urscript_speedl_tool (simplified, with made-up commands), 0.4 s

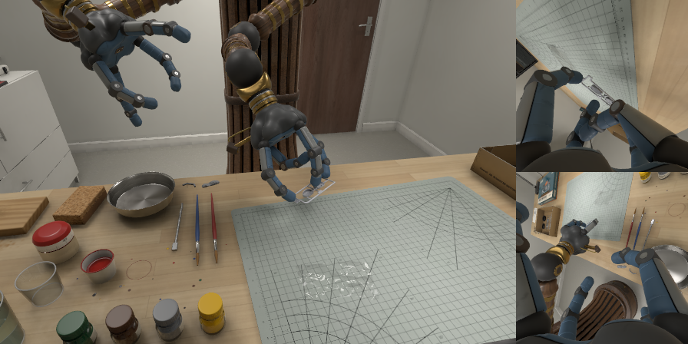R -197 176 584, 69 69 -19, -59 70 41, 195, tips 0 -141 158, 37 0 179, 0 140 161, -37 0 179. L 104 354 520, 48 73 -49, -51 69 52, 0, tips 0 -34 123, 60 0 180, 0 -20 179, -60 0 180. Camera 434, 0 54 84, 100 1 0

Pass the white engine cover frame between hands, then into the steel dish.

right: speedl(in_tool([-0.027, -0.021, 0.042, 0.00, 0.00, 0.00]), a=5)
right: rq_move(0)
right: set_thumb([0.000, 0.000, 0.000])
right: set_index([0.000, 0.000, 0.000])
right: set_middle([0.000, 0.000, 0.000])
right: set_ring([0.000, 0.000, 0.000])
left: speedl(in_tool([0.001, -0.022, -0.072, -0.23, 0.46, 0.26]), a=5)
left: rq_move(255)
left: set_thumb([0.000, 0.000, 0.000])
left: set_index([0.000, 0.000, 0.000])
left: set_middle([0.000, 0.000, 0.000])
left: set_ring([0.000, 0.000, 0.000])
